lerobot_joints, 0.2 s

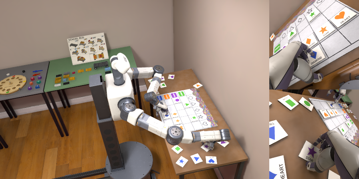R joints 72 42 -75 40 111 -102 -122, 575 -388 15, 0 0 -100, -50 87 0, 35, tips 15 13 124, 15 82 125, 6 43 71, -10 40 63, -21 39 57. L joints 74 14 -99 131 42 -104 114, 343 -18 34, -11 0 -99, -99 0 11, 40, tips 15 -9 125, 15 -84 125, 6 -43 74, -10 -41 65, -21 -40 59. Torso joints 596. Base. Camera 47 -1416 1474, 6 78 -63, 98 -16 -11
{"right_j1.pos": 72.2, "right_j2.pos": 41.7, "right_j3.pos": -75.3, "right_j4.pos": 39.8, "right_j5.pos": 110.7, "right_j6.pos": -101.8, "right_j7.pos": -121.9, "right_grip.pos": 36, "right_thumb_x.pos": 14.8, "right_thumb_y.pos": 13.0, "right_thumb_z.pos": 124.1, "right_index_x.pos": 15.0, "right_index_y.pos": 82.1, "right_index_z.pos": 125.4, "right_middle_x.pos": 6.1, "right_middle_y.pos": 43.5, "right_middle_z.pos": 71.2, "right_ring_x.pos": -9.7, "right_ring_y.pos": 40.4, "right_ring_z.pos": 63.1, "right_little_x.pos": -21.0, "right_little_y.pos": 39.2, "right_little_z.pos": 57.1, "left_j1.pos": 74.1, "left_j2.pos": 14.3, "left_j3.pos": -98.7, "left_j4.pos": 130.6, "left_j5.pos": 42.3, "left_j6.pos": -104.1, "left_j7.pos": 113.7, "left_grip.pos": 41, "left_thumb_x.pos": 15.1, "left_thumb_y.pos": -9.0, "left_thumb_z.pos": 124.6, "left_index_x.pos": 14.7, "left_index_y.pos": -84.0, "left_index_z.pos": 125.2, "left_middle_x.pos": 6.3, "left_middle_y.pos": -43.4, "left_middle_z.pos": 73.8, "left_ring_x.pos": -9.6, "left_ring_y.pos": -40.8, "left_ring_z.pos": 65.0, "left_little_x.pos": -21.4, "left_little_y.pos": -39.9, "left_little_z.pos": 58.8, "t1.pos": 595.9, "forward.pos": 0.0, "left.pos": 0.0, "turn_left.pos": 0.0}

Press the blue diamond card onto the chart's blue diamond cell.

{"right_j1.pos": 72.6, "right_j2.pos": 41.7, "right_j3.pos": -75.3, "right_j4.pos": 40.0, "right_j5.pos": 110.6, "right_j6.pos": -102.1, "right_j7.pos": -121.6, "right_grip.pos": 33, "right_thumb_x.pos": 14.8, "right_thumb_y.pos": 15.0, "right_thumb_z.pos": 124.1, "right_index_x.pos": 15.2, "right_index_y.pos": 79.7, "right_index_z.pos": 125.4, "right_middle_x.pos": 6.1, "right_middle_y.pos": 43.4, "right_middle_z.pos": 71.1, "right_ring_x.pos": -9.7, "right_ring_y.pos": 40.5, "right_ring_z.pos": 62.7, "right_little_x.pos": -20.7, "right_little_y.pos": 39.2, "right_little_z.pos": 57.1, "left_j1.pos": 74.8, "left_j2.pos": 14.0, "left_j3.pos": -102.2, "left_j4.pos": 129.5, "left_j5.pos": 41.7, "left_j6.pos": -101.1, "left_j7.pos": 115.6, "left_grip.pos": 41, "left_thumb_x.pos": 15.1, "left_thumb_y.pos": -10.0, "left_thumb_z.pos": 124.7, "left_index_x.pos": 14.7, "left_index_y.pos": -84.2, "left_index_z.pos": 125.2, "left_middle_x.pos": 6.3, "left_middle_y.pos": -43.5, "left_middle_z.pos": 74.2, "left_ring_x.pos": -9.6, "left_ring_y.pos": -39.8, "left_ring_z.pos": 65.5, "left_little_x.pos": -21.4, "left_little_y.pos": -38.9, "left_little_z.pos": 59.2, "t1.pos": 595.3, "forward.pos": 0.1, "left.pos": 0.0, "turn_left.pos": 0.0}
